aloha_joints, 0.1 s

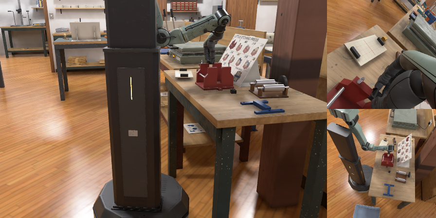R joints 81 11 103 35 -114 -90, 238 -391 1022, -6 -8 -99, 92 38 -9, 17, tips 20 37 150, 28 74 151, 5 71 150, -16 84 145. Torso joints 839. Base. Camera -1507 -285 1300, 94 9 -32, 10 -100 0
[1.421, 0.189, 1.792, 0.615, -1.998, -1.570, 0.14, 0.020, 0.037, 0.150, 0.028, 0.074, 0.151, 0.005, 0.071, 0.150, -0.016, 0.084, 0.145, 0.839, 0.000, 0.000, 0.000]

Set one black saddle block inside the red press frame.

[1.419, 0.182, 1.762, 0.602, -1.973, -1.599, 0.01, 0.019, 0.054, 0.145, 0.027, 0.064, 0.149, 0.005, 0.063, 0.146, -0.016, 0.083, 0.145, 0.839, 0.000, 0.000, 0.000]
